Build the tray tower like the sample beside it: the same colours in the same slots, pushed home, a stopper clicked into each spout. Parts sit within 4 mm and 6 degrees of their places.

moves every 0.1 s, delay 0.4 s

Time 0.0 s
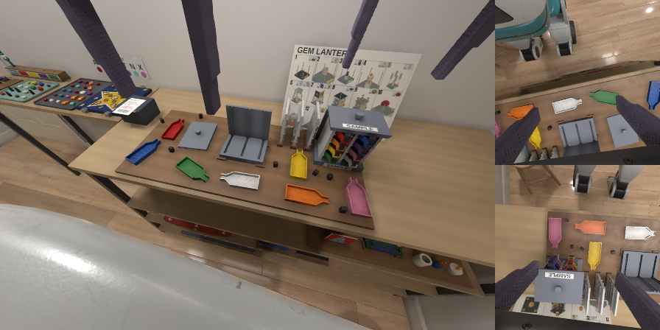C551 R558530324500600500405500532128e578479254 L470532305500600500405500531128e399483288

hold
R503502498500508500500 L508499510504500497500
R508505494500520500500 L520497526511499492500
R514508489500531500500 L534490546520500485500e499501500
R518510486500539500500e519498485 L546479563528501479500e498501500
R520510485500543500500e524503486 L551464568534503477500e498502501
R520511486500545500500e524504486 L552451566536506477500e498502501
R519511486500545500500e523505486 L551438556537510478500e498503501
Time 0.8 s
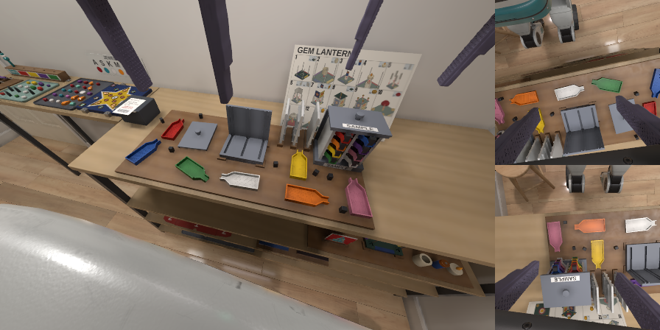C551 R561531323500600500414500550128e580478252 L476531312509599511405505531128e399483288

R519510485500545500500e522506486 L548427543538513479500e497504502
R519511485500545500500e521507486 L546419527540516481500e496505502
R519511485500545500500e519506486 L544414510541519483500e497505503
R520511486500545500500e519508486 L541416490542522486500e497506504
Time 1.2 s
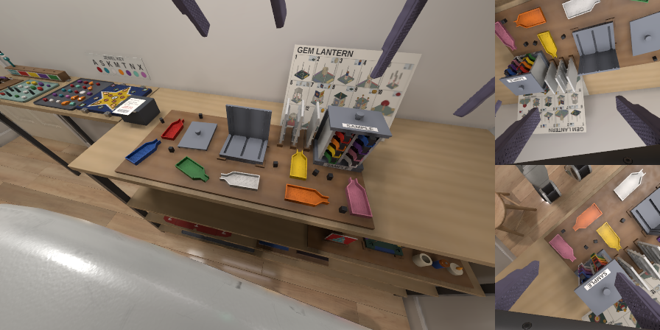C551 R569536316500600500462500593128e589478245 L498514340541575553412518543128e399484289

R520511486500545500500e521511487 L538422472542524489500e498507506
R519511485499545500500e520511487 L535434454541526493500
R519511485499545500500e518510486 L530448440541527497500
R518511486500542500500e514508485 L524467433538526500500
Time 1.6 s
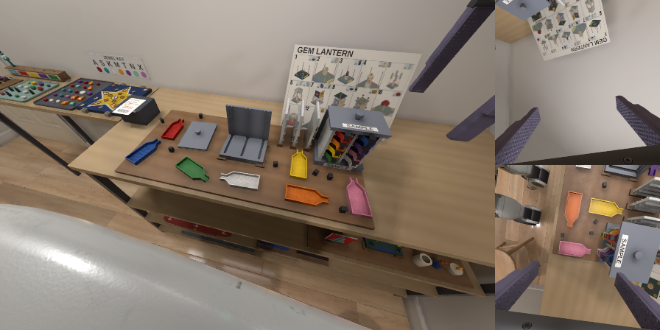C551 R577541310500600500529499596128e598481239 L518479349571523567431505572128e399485290

R516509487500538500500e514510486 L517486435533524503500
R516508488500536500500e513510488 L512498436531523505500e501475470
R517509487500539500500e514512488 L506514432533524509500e501486482
R517510487500541500500e513510486 L502535431534526514500e501498497
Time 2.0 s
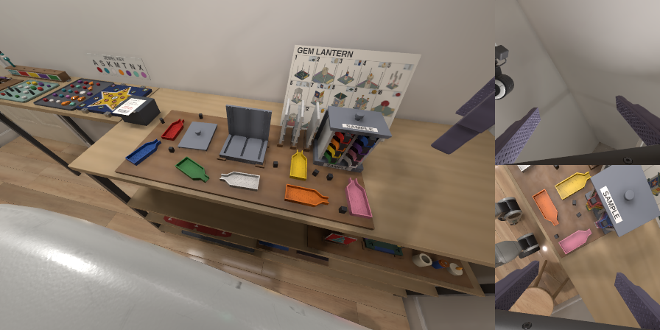C551 R586546303500600500583500556128e607485233 L532454328592484535461461584128e399487292

R515509489500535500500e511511489 L493554437534527518500e500505506
R511506492500526500500e509510492 L484568447534526522500e500508511
R506504496500514500500 L473578463533523525500e500509512
L464583479532521528500e500506509
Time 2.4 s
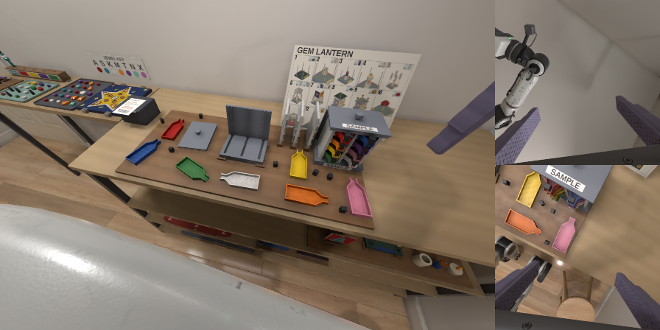C551 R593550298500600500600500501128e613490226 L536456299599488492495421561128e399480283

L454583496530519530500e502504507
R500500500499500500500 L446578510528516532500e502501503
R500500500 L438569523526512534500e502500502
L432559532525509535500e502500502
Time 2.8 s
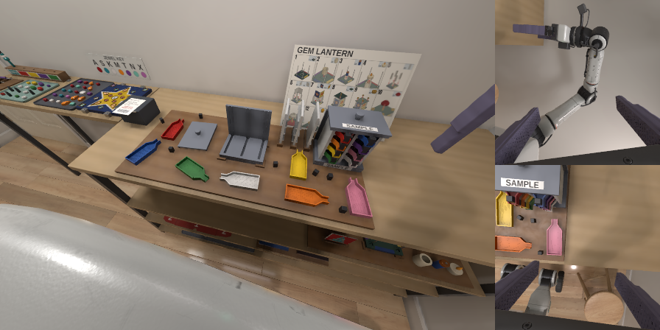C551 R597552295500600500595500469128e616494222 L529482280589526463534407517128e398482286

L427546541524506535500e503498500
L426533544522504535500e503495496
L437518537517501529500e503492494
L454507527512500521500e502493494
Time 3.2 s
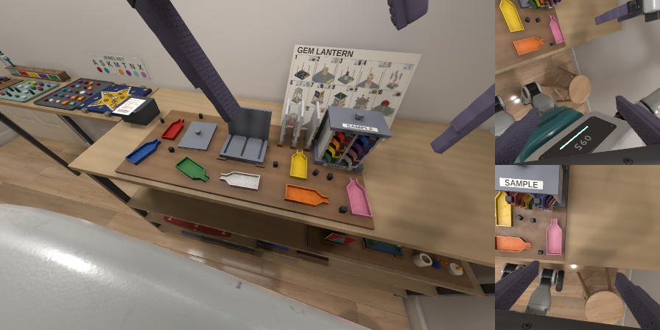C551 R597552295500600500595500468128e616494223 L502519285550582470574442465128e398484288

L475502514507500512500
hold
L500500501
hold
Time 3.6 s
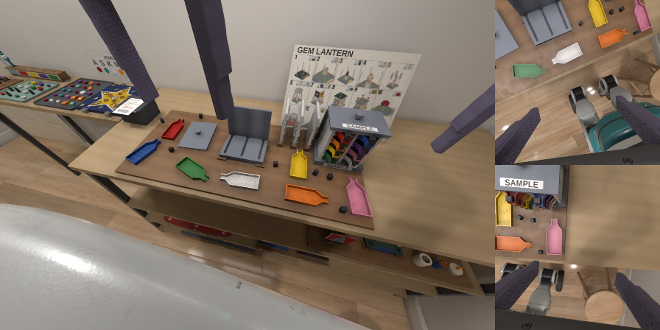C551 R597552295500600500595500468128e616494223 L473532302507600496587492451128e398483287

hold
B500500504
B500500512
B500500521
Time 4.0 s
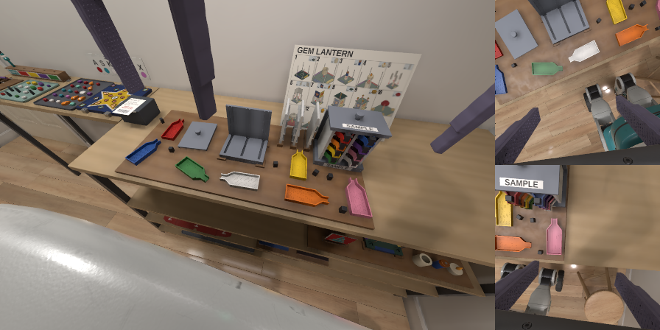C551 R597552295500600500595500468128e616494223 L469532305500600500587500451128e399482286

B500500530
R499500501 L499500499 B500500538
B500500545
B500500552
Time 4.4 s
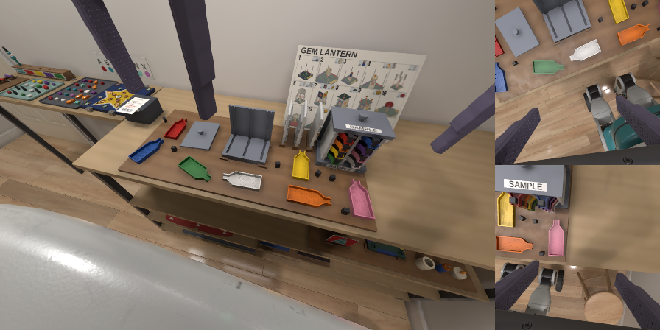C551 R597552295500600500595500468128e616494222 L470532305500600500587500451128e399482287

B500500559
B500500565
B500500569
L499500500500499500500 B500500573
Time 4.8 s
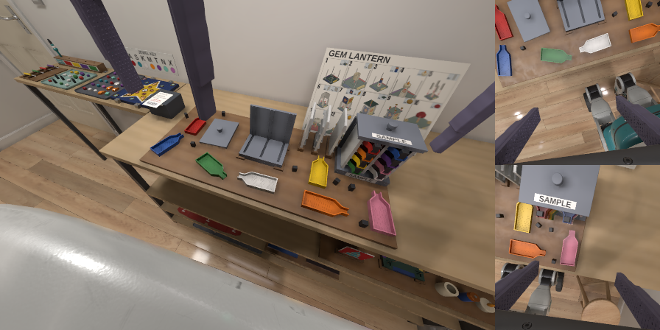C551 R597552295500600500595500468128e616493220 L469532304500600500587500451128e400482288

B500500577
R499500501 B500500579
B500500580
B500500581
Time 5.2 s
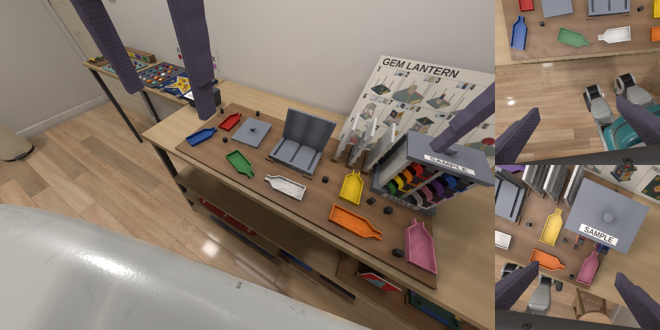C551 R597552295500600499595500468128e616493219 L469532304500600500587500451128e401482288

B500500581
B500500579
B500500577
B500500574
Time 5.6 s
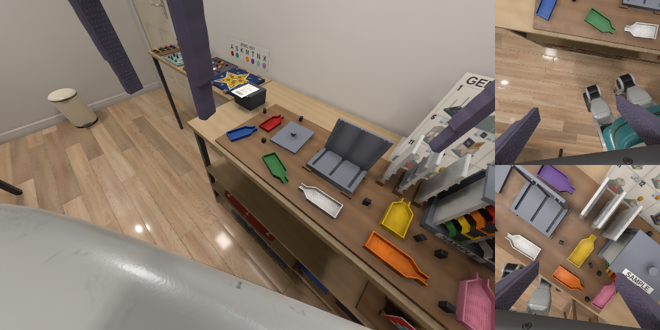C551 R597552295500600499595500468128e616493219 L469532304500600500588500452128e401482289

B500500570
B500500564
R501500499 B500500559
B500500553
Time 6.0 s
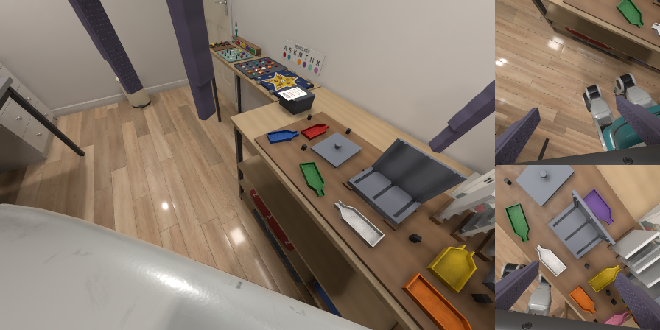C551 R597552295500600499595500468128e616493220 L469532304500600500588500452128e400482288

L501500500 B500500545
B500500537
B500500530
B500500522
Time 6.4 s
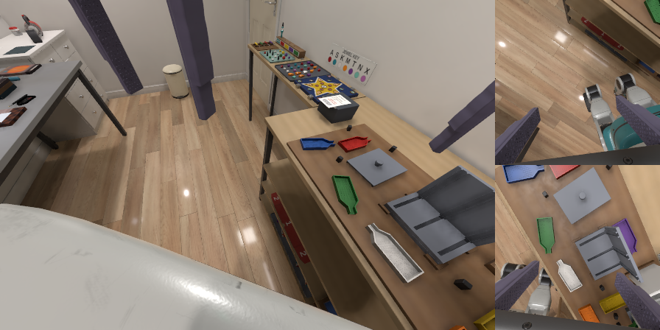C551 R597552295500600499595500468128e616493221 L469532304500600500588500452128e400482288

R500500499 B500500513
R501500499 L501500500500501500500 B501500505
B510500503
B525500505
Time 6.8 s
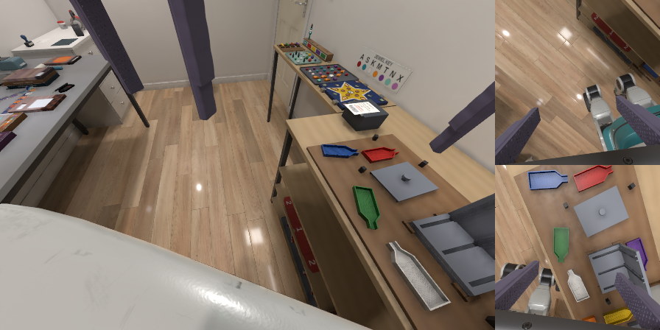C551 R597552295500600499595500468128e616493222 L469532304500600500588500452128e399482287

R500501502500500500500 B540501508
B549501511
B553500512
B550500511
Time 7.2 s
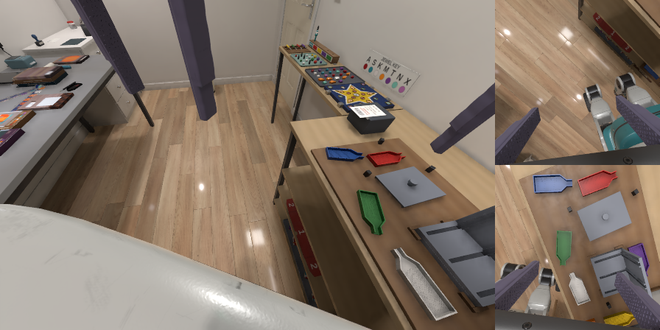C551 R597552295500600500595500468128e616494222 L470532305501600501587500451128e399482286

B541500509
B527500506
hold
B500501496
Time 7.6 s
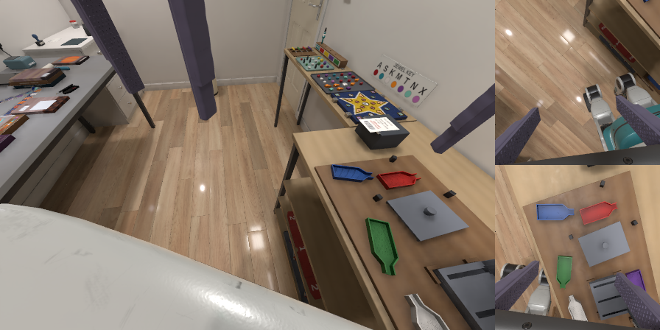C551 R597552294500600500595500468128e615494219 L470532304500600500587500451128e398482283

B498501488
B499500479
R502501501 L501501502 B500499470
B500500462
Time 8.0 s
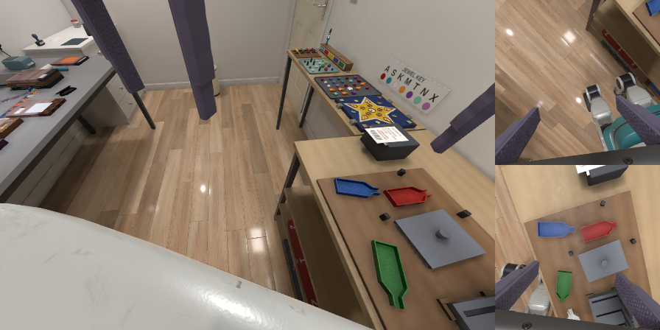C551 R597552294500600499595500468128e616493222 L470532304500600500587500451128e399482286

B500500455
L500500500 B501500448
B501500442
B500500436
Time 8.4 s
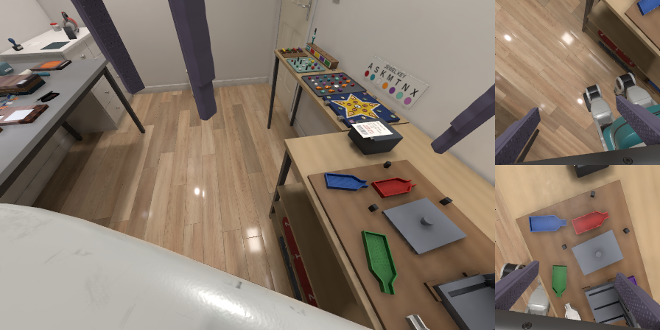C551 R597552294500600500595500468128e616494224 L470532305500600500587500451128e397482284

R500500499 B500500431
B500500427
L501500500 B500500423
B500500421
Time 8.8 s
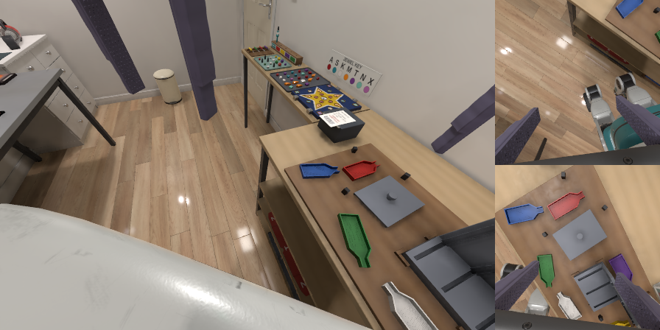C551 R597552294500600500595500468128e616494222 L470532304500600500587500451128e399482286

R501500499 B500500419
B500500419
B500500419
B500500421
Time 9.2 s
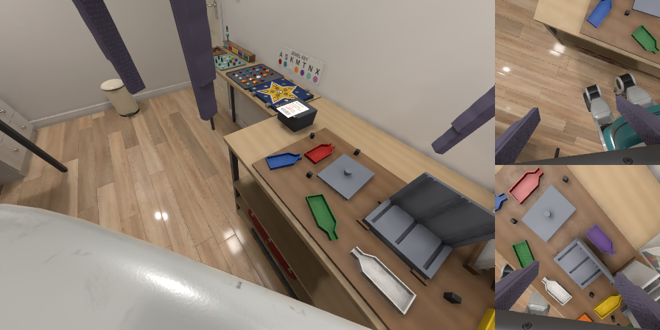C551 R597552294500600500595500468128e616494226 L470532304500600500587500451128e397482283

B500500423
B500500426
B500500429
B500500434
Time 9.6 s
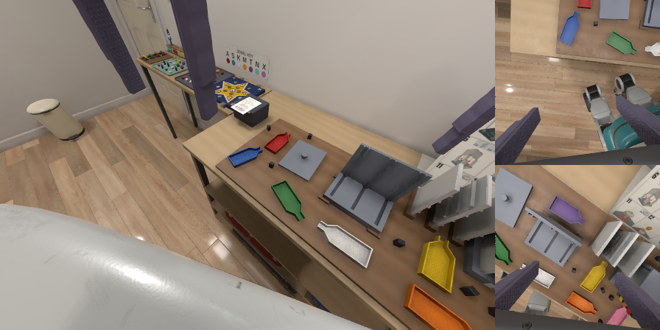C551 R598552294500600500595500468128e616494226 L470532304500600500587500451128e397482283

R499500500 B500500440
B500500447
B500500454
R500500501 L499500500 B500500461
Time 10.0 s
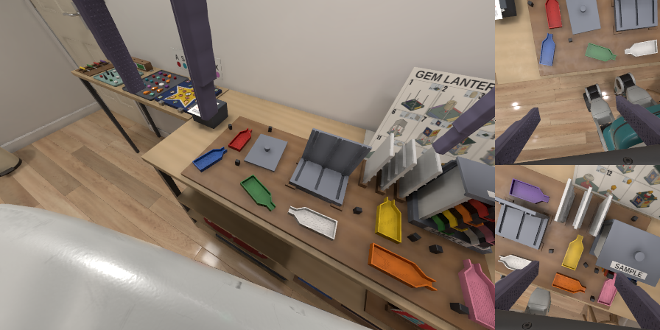C551 R598552294500600500595500468128e616494225 L470532304500600500587500451128e397482284

B500500468
B500500476
R499500500 B500500485
R499500501 L499500500
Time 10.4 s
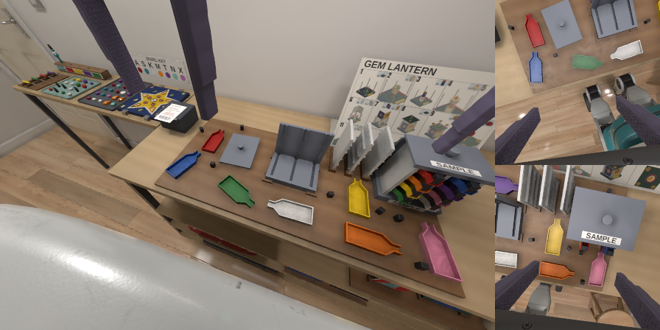C551 R597552294500600500595500468128e616494224 L470532304500600500587500451128e398482285

hold
hold
hold
hold
